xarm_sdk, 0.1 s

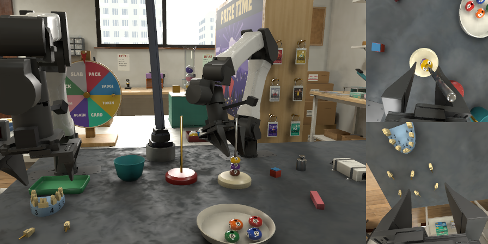R 399 -295 115, -2 5 -100, 9 100 4, 75. L 266 146 87, 42 5 -90, 22 -97 5, 46. Camera 961 -207 321, -94 28 -20, 28 96 0
right.set_servo_cartesian([398.7, -295.0, 115.2, 177.4, -1.5, 175.0])
right.set_gripper_position(850)
left.set_servo_cartesian([265.6, 145.9, 87.1, 176.6, -25.1, 14.2])
left.set_gripper_position(516)

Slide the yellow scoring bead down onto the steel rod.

right.set_servo_cartesian([398.6, -294.8, 115.1, 177.4, -1.5, 175.0])
left.set_servo_cartesian([250.8, 139.6, 112.4, 176.0, -25.2, 10.2])
